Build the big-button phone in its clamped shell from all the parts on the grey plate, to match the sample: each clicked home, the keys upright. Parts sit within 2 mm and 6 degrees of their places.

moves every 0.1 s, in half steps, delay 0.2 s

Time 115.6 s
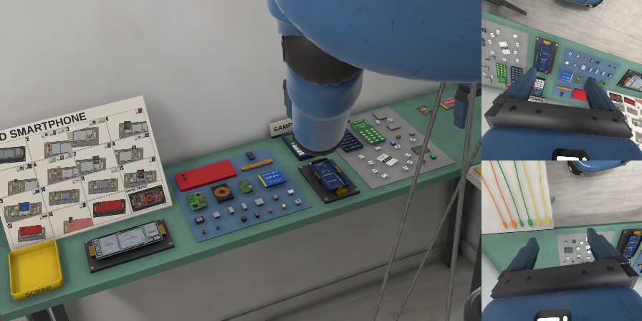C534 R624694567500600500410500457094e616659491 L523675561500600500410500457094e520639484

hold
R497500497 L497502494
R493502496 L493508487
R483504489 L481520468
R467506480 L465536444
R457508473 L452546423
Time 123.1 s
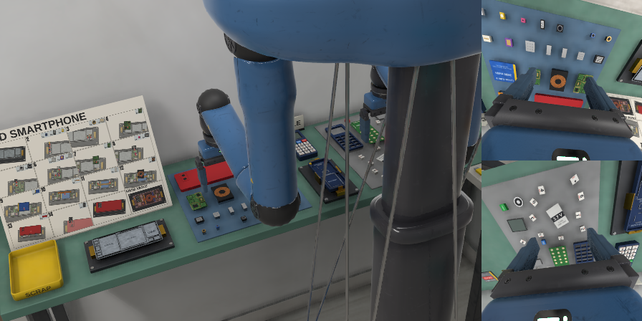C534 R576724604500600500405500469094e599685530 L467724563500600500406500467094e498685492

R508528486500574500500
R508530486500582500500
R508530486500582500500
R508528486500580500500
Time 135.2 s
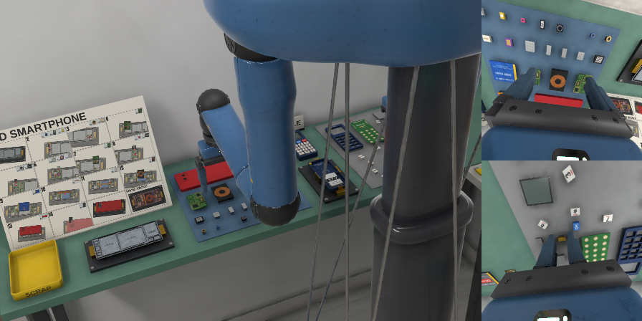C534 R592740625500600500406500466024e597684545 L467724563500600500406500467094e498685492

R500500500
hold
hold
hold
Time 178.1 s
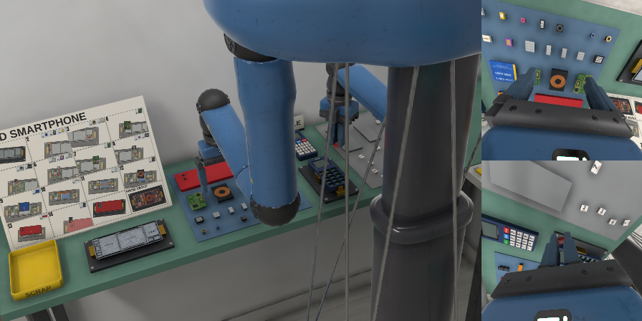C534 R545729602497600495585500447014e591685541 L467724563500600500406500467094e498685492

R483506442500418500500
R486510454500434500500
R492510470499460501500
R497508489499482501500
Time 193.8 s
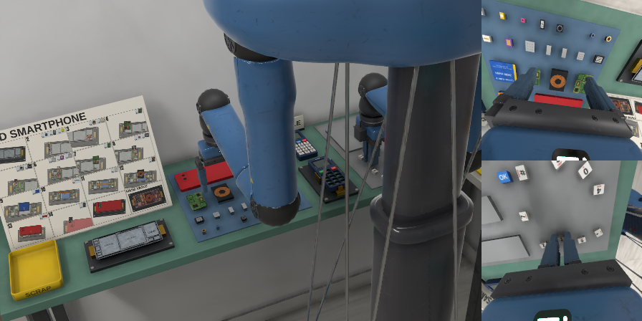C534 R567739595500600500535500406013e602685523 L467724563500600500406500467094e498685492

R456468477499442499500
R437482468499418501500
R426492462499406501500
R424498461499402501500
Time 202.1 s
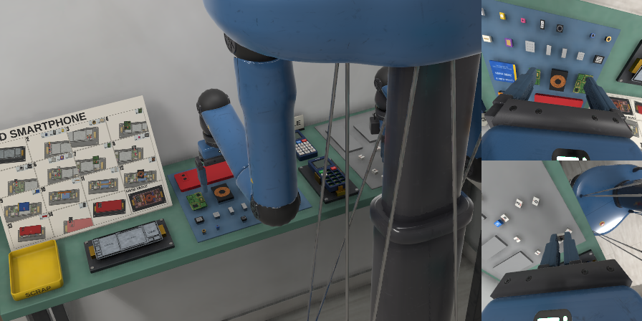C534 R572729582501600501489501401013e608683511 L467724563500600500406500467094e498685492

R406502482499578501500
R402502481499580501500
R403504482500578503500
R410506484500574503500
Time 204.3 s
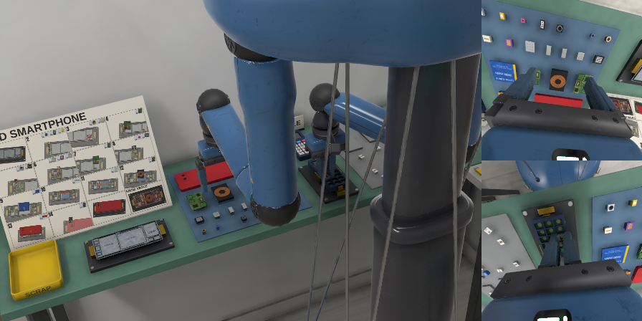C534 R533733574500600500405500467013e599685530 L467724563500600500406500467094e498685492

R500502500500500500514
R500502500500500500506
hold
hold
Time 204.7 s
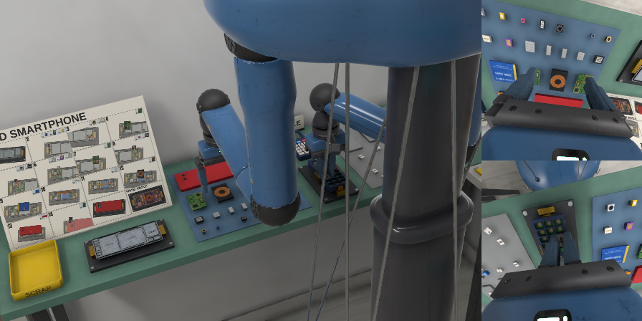C534 R533733574500600500405500467013e599685530 L467725563500600500406500467094e498685492

R500500500
R500494500
R503490500
R516492501
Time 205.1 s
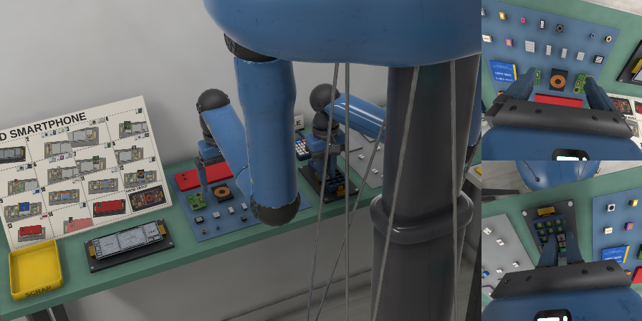C534 R533734574500600500406500467019e599685530 L467724563500600500406500467094e498685492

R526498502
R518508501
R506514500
R500510500
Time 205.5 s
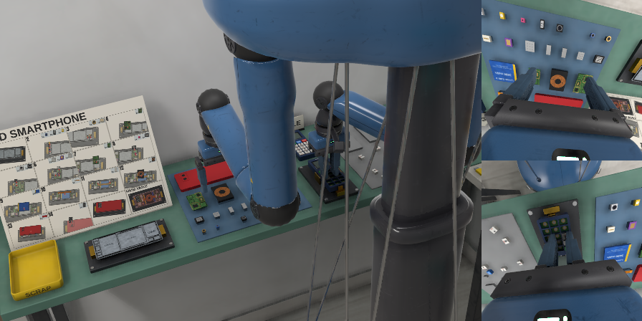C534 R536732575500600500405500467019e601685529 L467724563500600500406500467094e498685492

hold
hold
R503498500
R504488501
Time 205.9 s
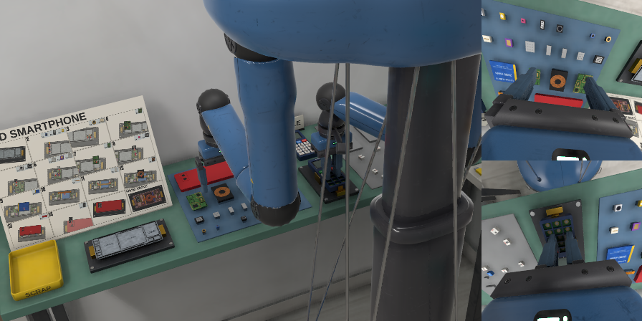C534 R537733575499600500406499467019e602685529 L467724563500600500406500467094e498685492

R513480512
R525476526500500500504
R549482547
R568490568
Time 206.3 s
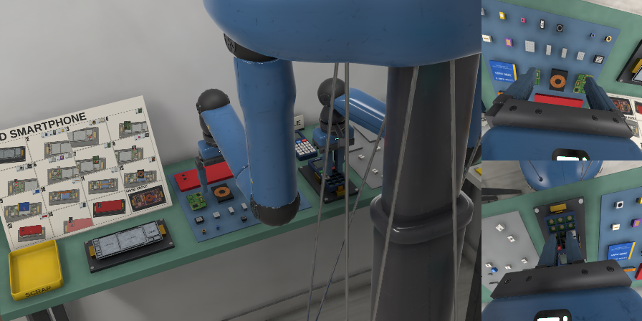C534 R539730577500600500406500467019e602685529 L467725563500600500406500467094e498685492

R580496579
R584500583
R585506584501502499500
R584510583
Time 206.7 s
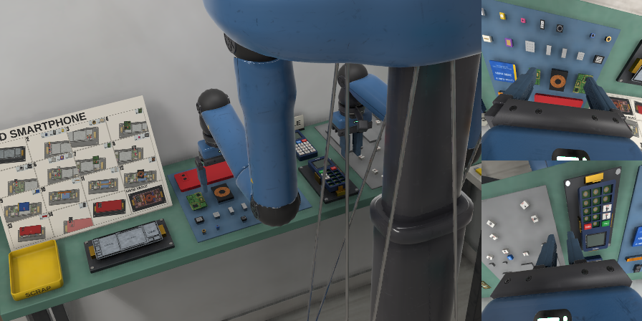C534 R554728592499600499406499467023e601685528 L467724563500600500406500467094e498685492

R574520570
R559528557
R538530536
R517526517
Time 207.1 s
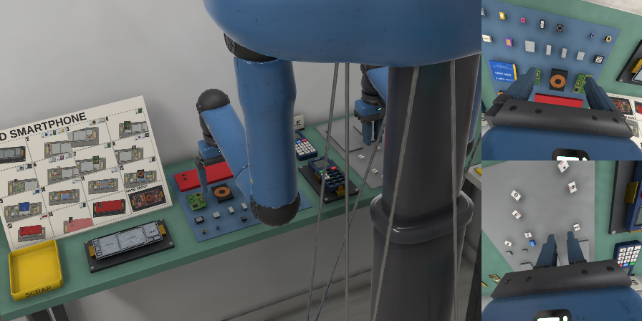C534 R571732608499600499405499468023e597685533 L467724563500600500406500467094e498685492

R504514504
hold
hold
hold
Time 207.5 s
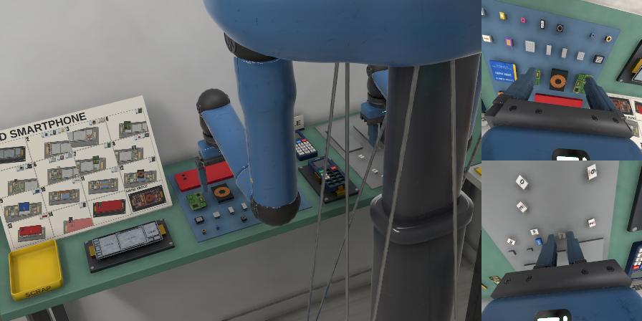C534 R575736612500600500405499468023e597685535 L467724563500600500406500467094e498685492

hold
R499510501
R499520501
R500518500
R500514500
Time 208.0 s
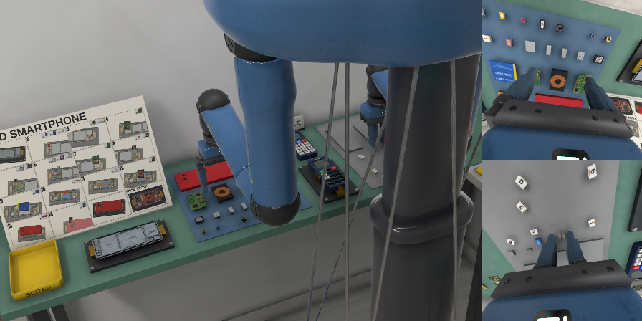C534 R575737612500600500405500468023e597685535 L467724563500600500406500467094e498685492

hold
hold
R500500500500500500486
hold
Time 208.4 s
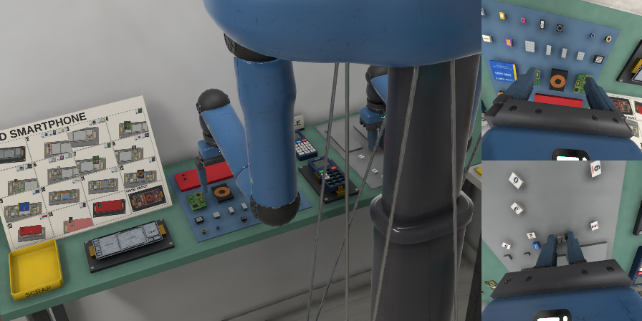C534 R575740612500600500405500468023e597685535 L467724563500600500406500467094e498685492

hold
hold
hold
hold
R500500500500500500495
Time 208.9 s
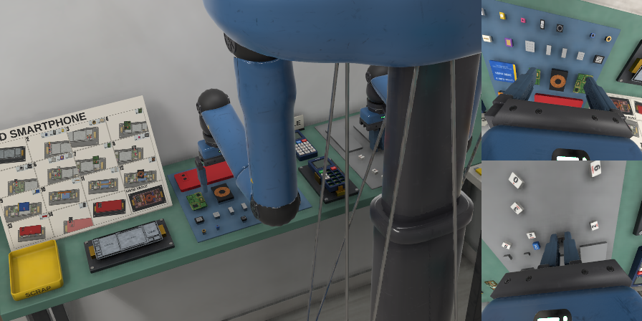C534 R575740612500600500405500468014e597685535 L467724563500600500406500467094e498685492

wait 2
R500478500
R497458497
R488452486
R472456471
R448468445
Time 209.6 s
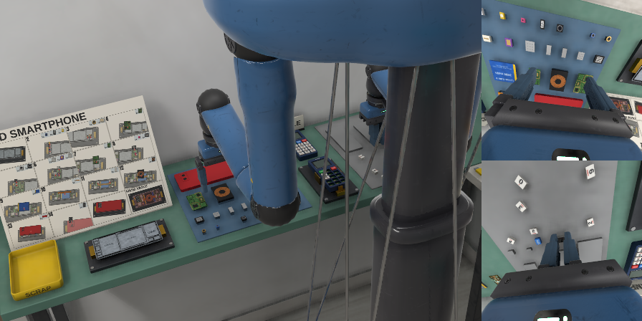C534 R574735611500600500405500468014e597685535 L467724563500600500406500467094e498685492

R427482422
R416492411500498500500
R410498406
R410502406
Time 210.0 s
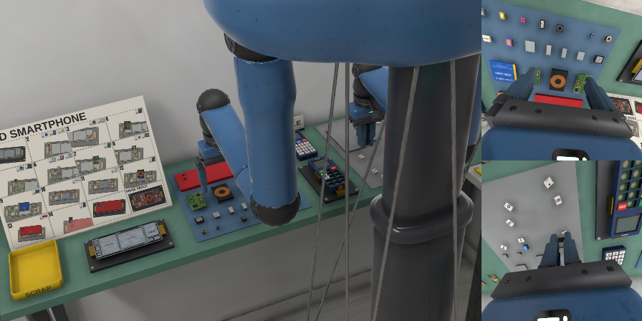C534 R561728598501600500405501468014e599685530 L467724563500600500406500467094e498685492

R412504410
R422508420
R438510435
R462510458
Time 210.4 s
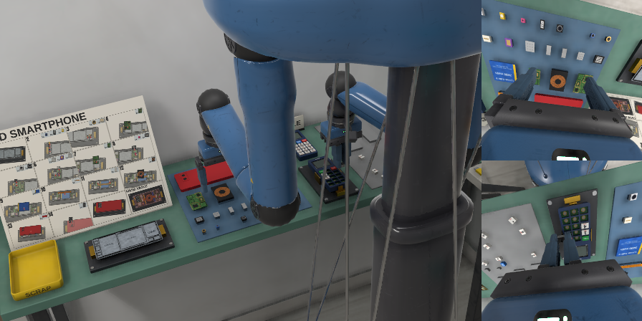C534 R542729578501600501406501467013e602685527 L467724563500600500406500467094e498685492

R483510481
hold
R497502500
hold
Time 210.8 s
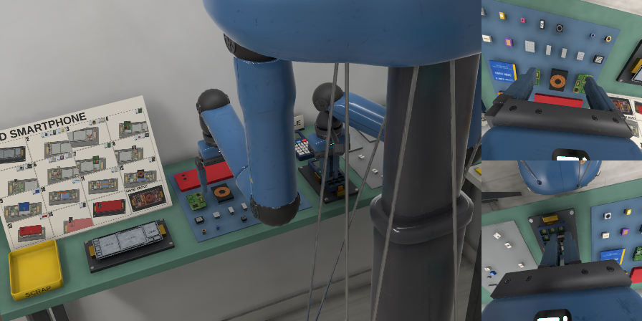C534 R535731570500600500405500467013e602685529 L467724563500600500406500467094e498685492

R500500500500498500500
hold
hold
R500504500
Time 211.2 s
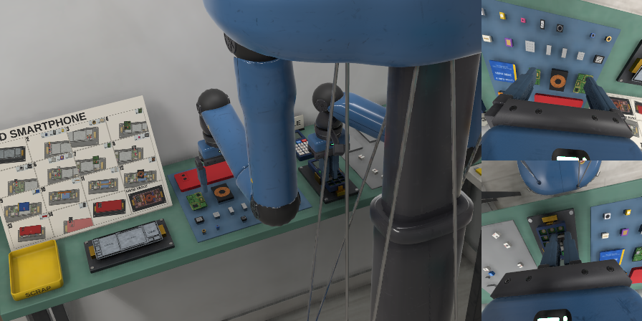C534 R535731570500600500406500467013e602685529 L467724563500600500406500467094e498685492

R500508500
R500510500
R501508499
R500508500
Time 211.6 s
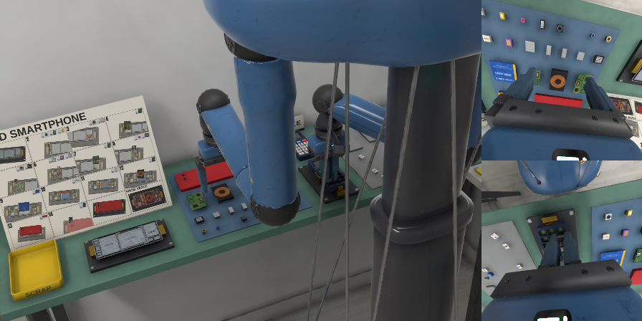C534 R535732570500600500406500467013e602685529 L467724563500600500406500467094e498685492

R500510500
hold
hold
hold
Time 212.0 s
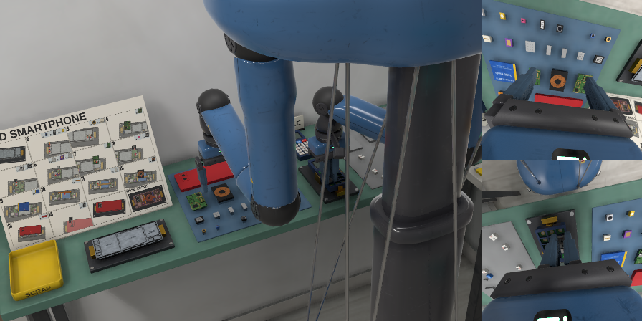C534 R535733570500600501406500467013e602685529 L467724563500600500406500467094e498685492

R500504500
R500502500499500499514
R500502500500500500506
hold
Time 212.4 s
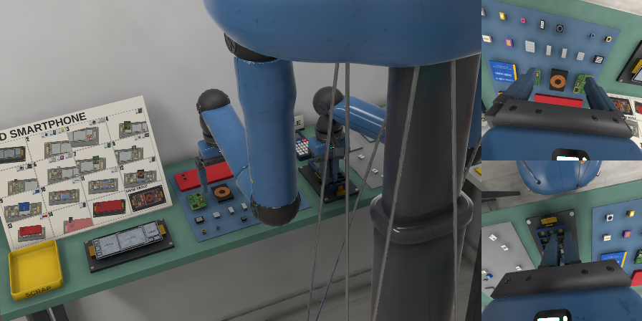C534 R535733570500600500406500467014e602685529 L467725563500600500406500467094e498685492

hold
hold
R500500500
hold
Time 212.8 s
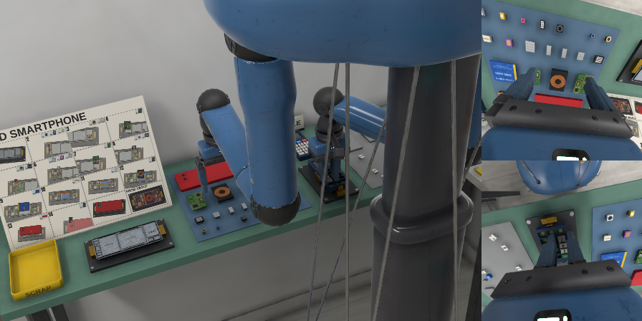C534 R535734570500600500406500467020e603685528 L467724563500600500406500467094e498685492

R500494500
R503490500
R513492504
R523498508
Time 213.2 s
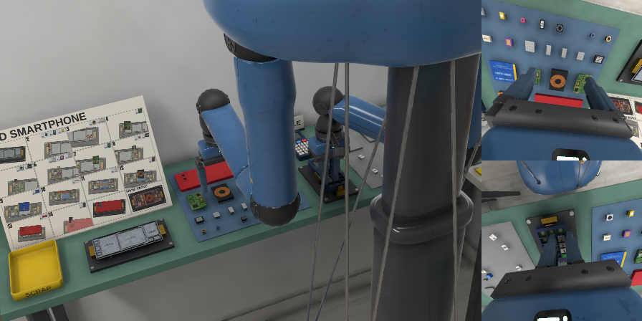C534 R535733570500600500406500467020e602685529 L467724563500600500406500467094e498685492

R519508507
R506516503
hold
hold
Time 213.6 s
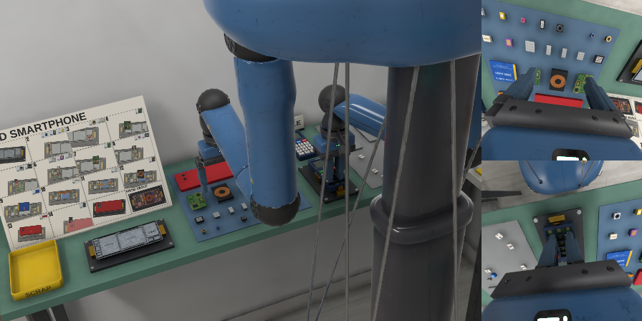C534 R538733571500600500406500467019e604685527 L467724563500600500406500467094e498685492

hold
hold
R503498500
R504488501
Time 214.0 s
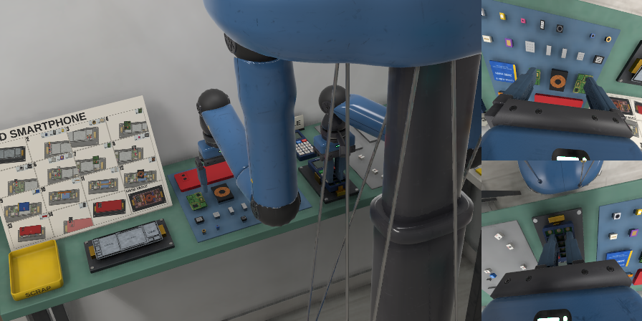C534 R538733571499600500406499467019e604685527 L467724563500600500406500467094e498685492

R514478502499496499500
R530476506500490500504
R561484511500480500500
R585492518500470500500
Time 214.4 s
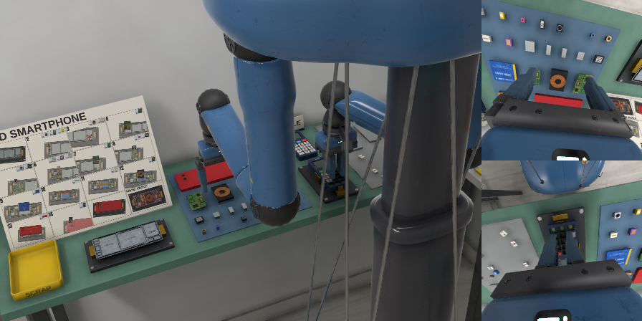C534 R541730572500600500407500464020e605685527 L467725563500600500406500467094e498685492

R597500520501466499500
R600508520501466499500
R590520519501470499500
R571530515501476499500
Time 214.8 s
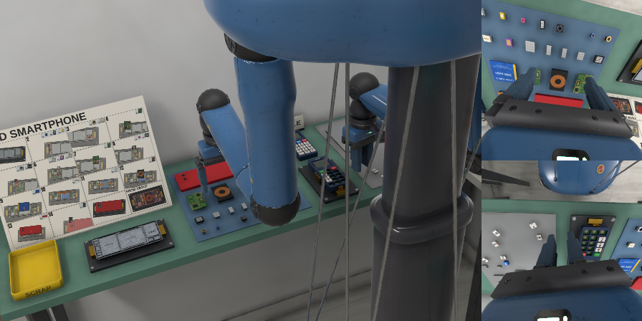C534 R559729576500600500417500445024e611684518 L467724563500600500406500467094e498685492

R544532509501484499500
R520526505
R507516501
hold
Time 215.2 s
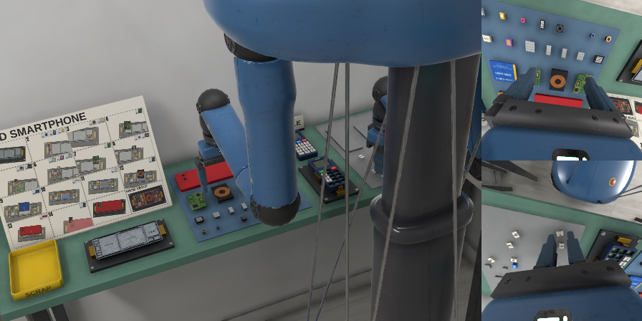C534 R572735578499600500426500432024e611682509 L467724563500600500406500467094e498685492

R500500500
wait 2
R500510500500498500500
R501518501500496500500
R501518501
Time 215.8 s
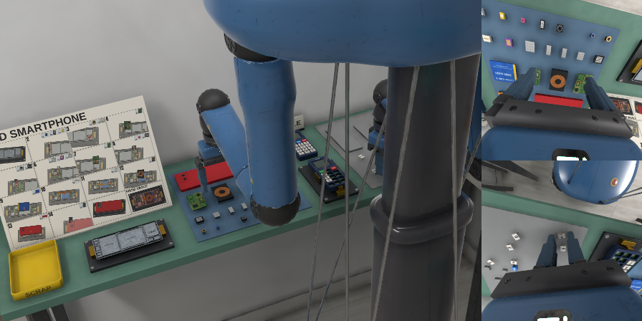C534 R573736579500600500426500432024e611682508 L467724563500600500406500467094e498685492

R500514500
hold
hold
R500500500500500500486
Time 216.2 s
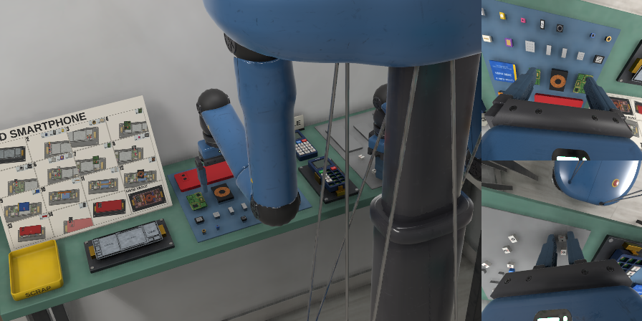C534 R573740579500600500428500431024e611682508 L467724563500600500406500467094e498685492

hold
hold
hold
hold
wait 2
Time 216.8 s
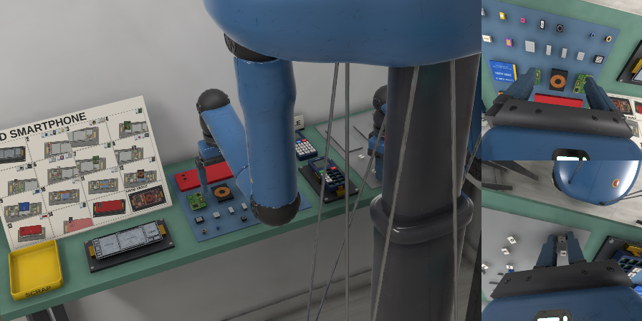C534 R573740579500600500428500431016e611682508 L467724563500600500406500467094e498685492

hold
R500498500500500500495
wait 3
R500480500
R496460499
R483452495500506500500
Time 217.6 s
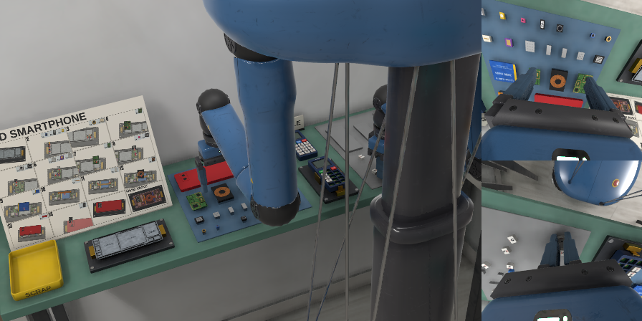C534 R573740579500600500428500431013e611682508 L467724563500600500406500467094e498685492

R466456489500512500500
R437470479499520499500
R410484470497530500500
R396494467499534501500
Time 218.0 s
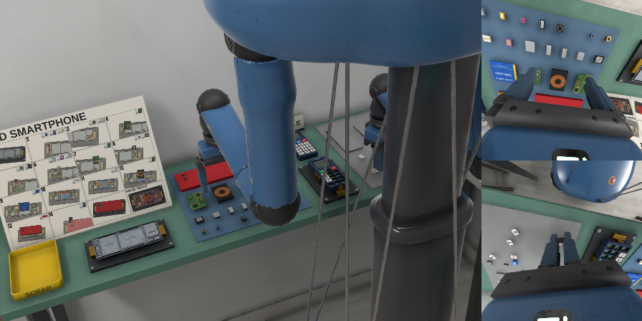C534 R569731578500600501424501434013e612682510 L467724563500600500406500467094e498685492

R395500466499534501500
R403504468499532501500
R423508474499526501500
R453510483500516503500
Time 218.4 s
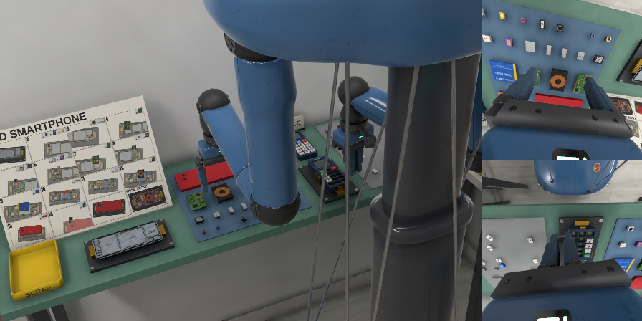C534 R548729570501600500411501454013e610684522 L467724563500600500406500467094e498685492

R479508493
R493504499499502501500
hold
hold
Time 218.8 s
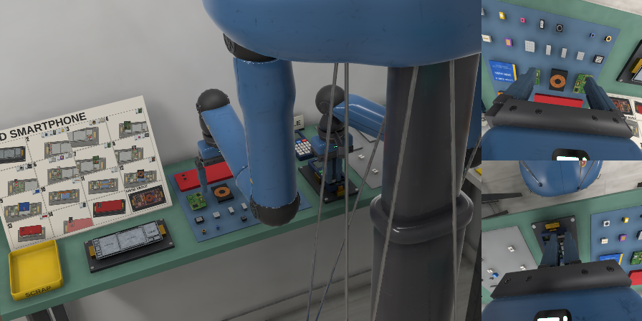C534 R536730566500600500406500466013e605685527 L467725563500600500406500467094e498685492

hold
hold
R503504500
R503510500
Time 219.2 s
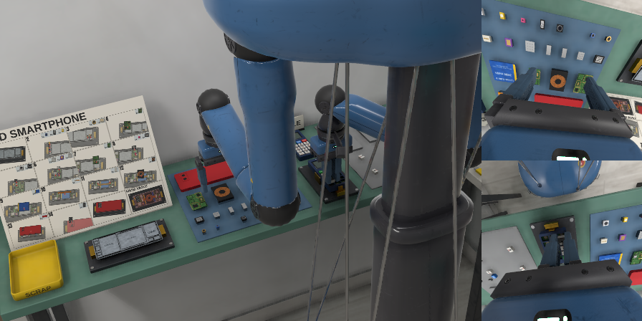C534 R536731566500600500406500467013e604685528 L467724563500600500406500467094e498685492

R501512499
R501510499
R500510500
R500510500
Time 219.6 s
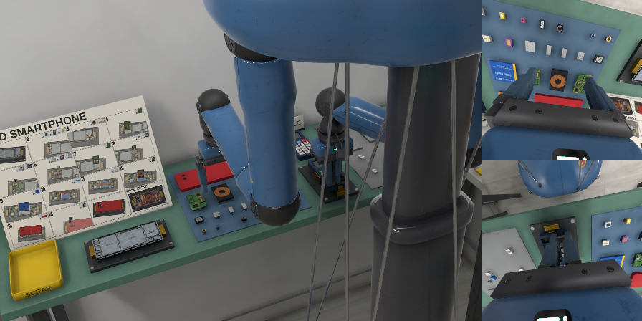C534 R536733566500600500406500467013e605685527 L467724563500600500406500467094e498685492

R500510500
hold
hold
R500504500
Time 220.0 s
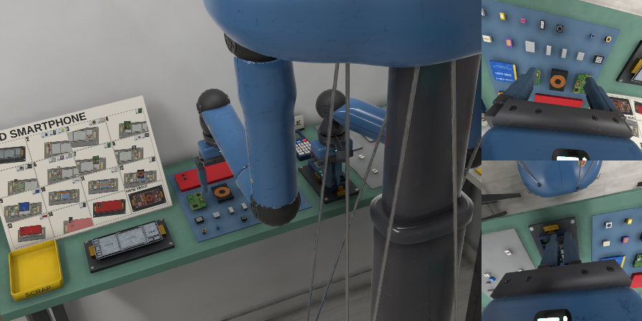C534 R536733566500600500406500467014e605685527 L467724563500600500406500467094e498685492

R500502500499500499514
R500500500499500499506
R500500500500500500500
hold
hold
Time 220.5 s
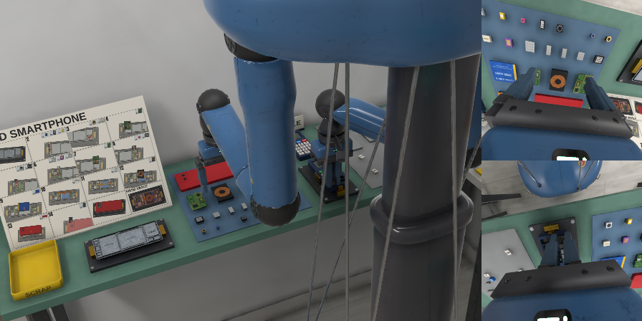C534 R536733566500600500406500467014e605685527 L467725563500600500406500467094e498685492

hold
hold
R501494499
R503490500
R513494507
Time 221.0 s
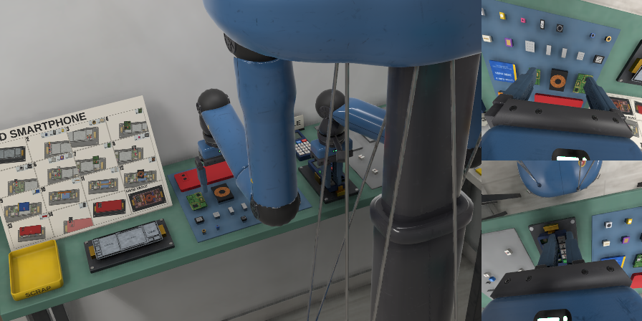C534 R536733566500600500406500467020e605685527 L467724563500600500406500467094e498685492

R523500511
R517508508
R506514503
R500510500
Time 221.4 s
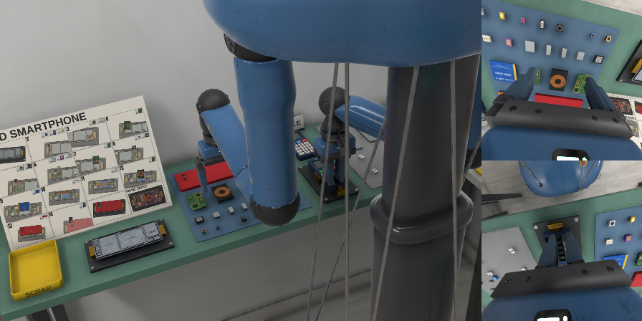C534 R539732568500600500406500467020e606685526 L467724563500600500406500467094e498685492

hold
R501508499
hold
hold
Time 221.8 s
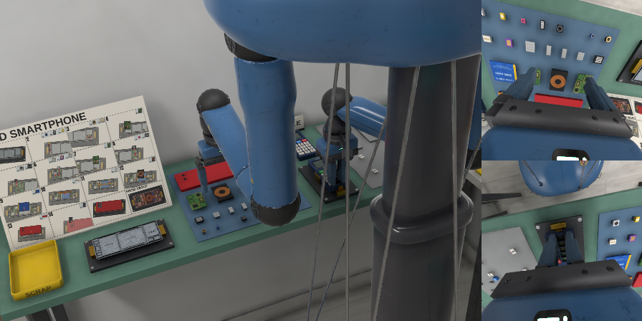C534 R539733568499600500406499467019e607685526 L467724563500600500406500467094e498685492

R501498499
R504488501500502497500
R514478508499508499500
R529476519500518500504
